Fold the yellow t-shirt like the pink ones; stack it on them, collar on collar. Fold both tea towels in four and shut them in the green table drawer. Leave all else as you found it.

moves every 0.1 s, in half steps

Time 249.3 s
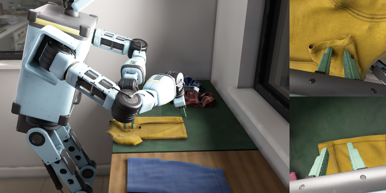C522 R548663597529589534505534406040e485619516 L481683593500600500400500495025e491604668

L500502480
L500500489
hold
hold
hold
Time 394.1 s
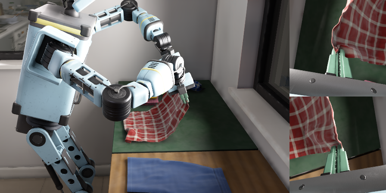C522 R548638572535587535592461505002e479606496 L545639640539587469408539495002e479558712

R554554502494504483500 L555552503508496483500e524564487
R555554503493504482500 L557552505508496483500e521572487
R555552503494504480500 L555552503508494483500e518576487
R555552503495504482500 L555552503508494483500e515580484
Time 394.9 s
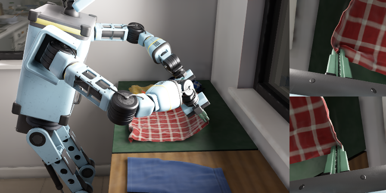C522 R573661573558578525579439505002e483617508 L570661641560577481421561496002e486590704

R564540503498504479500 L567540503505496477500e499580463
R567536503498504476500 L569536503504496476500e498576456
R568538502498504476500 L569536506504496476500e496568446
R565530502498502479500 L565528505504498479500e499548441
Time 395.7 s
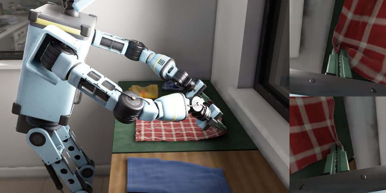C522 R592671574575563521564423503002e486622522 L589672642577563486436577497002e486609689

hold
hold
hold
hold
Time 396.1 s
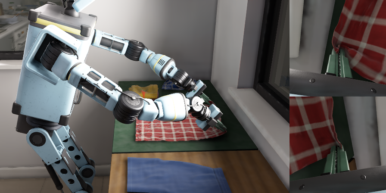C522 R592671574574563521564423503002e486622522 L589672642576563486436577497002e486609689

hold
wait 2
R493474499499500504500 L493472502500498503500
R482448499499500507500 L482448502500498508500
R469438498500500508500 L469438503500500508500
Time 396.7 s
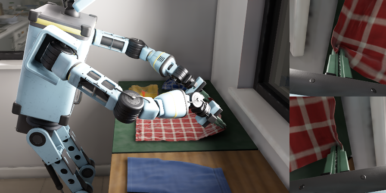C522 R591665574573565521566425504002e486620519 L588666642575565487434575496002e486606692

R457450495499500510500 L458452501500500508500
R450456494499500507500 L451458502500500508500e494466547
R443462495499500507500 L445464499500500508500e492468545
R438472495499500507500 L439472499500500508500e488478544
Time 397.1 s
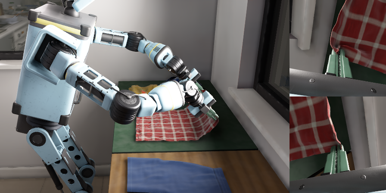C522 R580656573569569520570429504002e484617510 L577656643571569487430571496002e485599703

R438478495499500507500 L436480499499500507500
R438478495500500506500 L438478498500500506500e481502537
R435484495500500506500 L435486498500500506500e481512534
R432492495499500507500 L435492498500500506500e481514531
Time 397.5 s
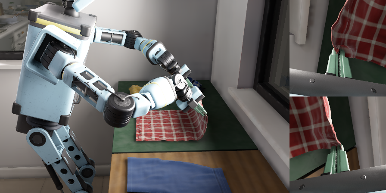C522 R566651572566572520573432504002e479616502 L563652642568572487427568496002e481599711

R432496495499500507500 L434498500500500506500e478524529
R432496495500500506500 L435496498500500506500e479520524
R432500495500500506500 L434502500500500506500e479524522
R432502495500500506500 L433502497500500506500e476528519
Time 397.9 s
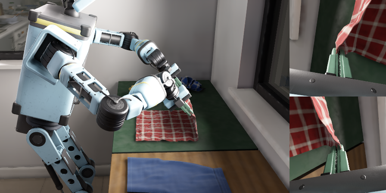C522 R551651571563575520576435504002e474616495 L549651642565575487424565496002e476604717

R432502495499500507500 L433504497500500506500e476534516
R431504497 L435504498500500506500e478534512
R431510497499500504500 L435512498502500507500e478530512
R433510497499502504500 L436510497501500504500e476534507
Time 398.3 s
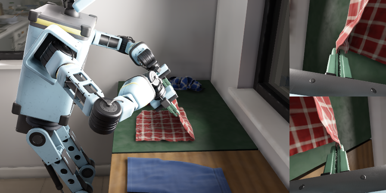C522 R536652570560577519578438505002e468616490 L534653642562578487421562496002e471611720

R433514497499502507500 L435516495501500504500e475538506
R433520497499500507500 L433522497500500506500e472546503
R435518498500500506500 L436520497500500506500e470544502
R435524498500500506500 L436526497500500506500e467548499
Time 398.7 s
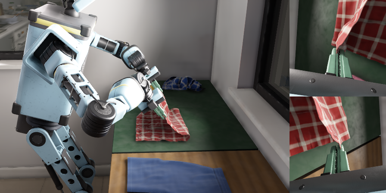C522 R522655569557580518581441504002e463617486 L520656641559580488419559496002e465620722

R436526497499500507500 L439526497500498506500e469542498
R439530497499500507500 L441532498500498506500
R439532497499500507500 L442534497500500506500e469534498
R441540498499500507500 L445540497502500507500e462542496
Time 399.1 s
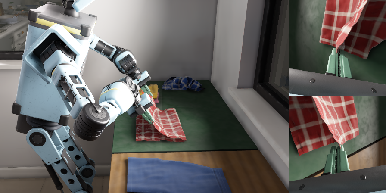C522 R508661568553583518583445505002e458619484 L507663641556582488417556495002e458628722

R445542497499500507500 L446542495500500508500e465536496
R452548498499500507500 L453548496500500508500e472526500
R459554499500500508500 L459556499500500508500e465532499
R467560499499500510500 L469562500500500508500e457536495
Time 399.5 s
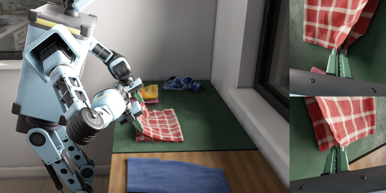C522 R498672568549585517586450505002e453622483 L497673640551585488414551495002e450635721

R476560499497500509500 L479560502500500508500e472522498
R486538500 L489538500e492504500
hold
R500500500501500501500
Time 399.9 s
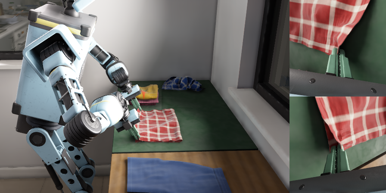C522 R494680568546587516588453505002e451625484 L494681640548587488412548495002e447638721

hold
hold
R500500500500500500510 L500500500500500500510
R499500499500500500518 L500500500500500500518
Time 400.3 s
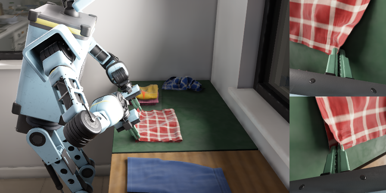C522 R494680568545587517588453505009e451624484 L494681640548587488412548496010e447638721

L497498500
R496498499 L494498500500500503500
R484494496502500507500 L483496503497500509500e490502504
R474492489503498514504 L475492506496502513504e479506510
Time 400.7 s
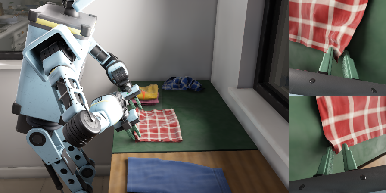C522 R493680567544588517589455505020e450624483 L492681641545588488411545495020e446638721

R474486486503498517500 L472486512493504516500e482498516
R477482483505498518500 L475482515493502516500e490488521
R484476485504498515500 L482478516495502514500
R488474483504498513504 L487474516496502513504
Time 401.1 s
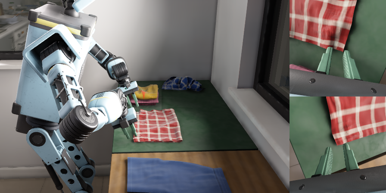C522 R488676564532592520594466505024e449617478 L487677643535592483406535495024e443636725

R490474485504498513500 L490474513496502513500
R493472487503500511500 L492472511496500510500
R496470487503500508500 L493470513496500510500
R497472489503498508500 L495472511497502509500
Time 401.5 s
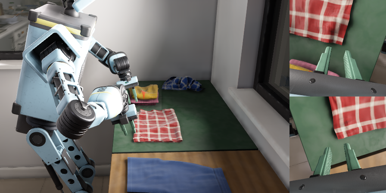C522 R486670561525594523596473505028e448611475 L485671646527594480404527495028e444633729

R498484493 L499484507
R500494497500500503503 L499494501499500501503
hold
L500500500
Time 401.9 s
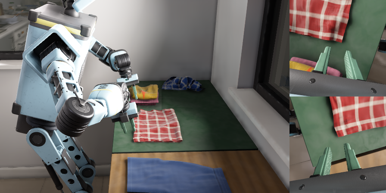C522 R486667560522595524597476505028e448609474 L485669647525594479403525495031e444631730

hold
hold
hold
hold
hold
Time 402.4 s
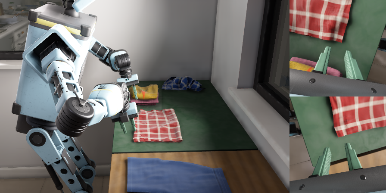C522 R486667560522595524597476505031e448609474 L485669647525594479403525495031e444631730

B500498500
B499491498
B498483497
B497479496
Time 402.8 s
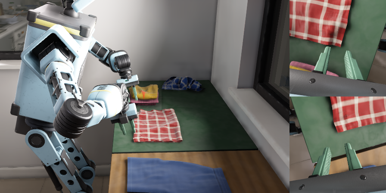C522 R486667555522595523597476505031e447609470 L485669642525594478403525496031e444631726

B497480496
B498487497
hold
hold
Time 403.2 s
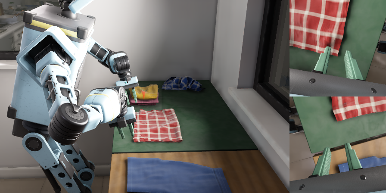C522 R485667549522595524597476504031e446609464 L484669636525594479403525496031e445631720

hold
hold
hold
hold
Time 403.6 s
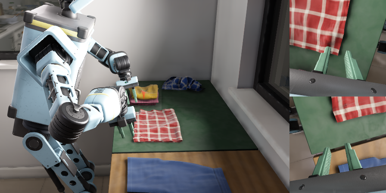C522 R485667550522595523597476504031e446609464 L484669637525594479403525496031e445631720

hold
hold
L499500499
L497500497499502501500
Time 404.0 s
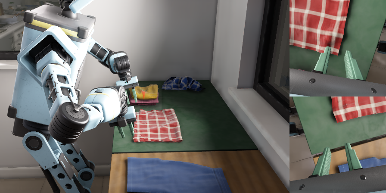C522 R485667550522595523597476504031e446609464 L484669637525594478403525496031e445631720

L494500492497506503500
L491500489493508504500
L487500485492510506500
L481500482490512507500
